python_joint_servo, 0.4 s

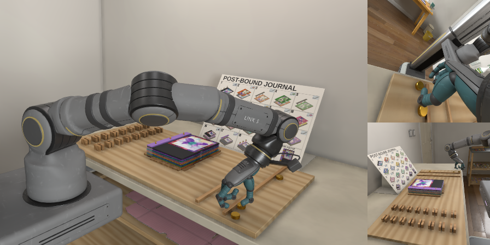R joints 78 66 58 68 -49 110 -173, 308 -335 872, 0 1 -100, -86 50 0, 18, tips 14 18 91, 14 61 92, 5 36 62. Torso joints 521. Base. Camera -265 -634 1254, 75 60 -28, 64 -77 5
arm.servo_j([1.361, 1.149, 1.005, 1.182, -0.854, 1.913, -3.015])
arm.gripper.move(0.018)
arm.move_thumb(0.014, 0.018, 0.091)
arm.move_index(0.014, 0.061, 0.092)
arm.move_middle(0.005, 0.036, 0.062)
torso.move(0.521)
base.move(0.000, 0.000, 0.000)

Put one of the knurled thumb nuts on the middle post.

arm.servo_j([1.369, 1.159, 1.021, 1.181, -0.874, 1.916, -3.013])
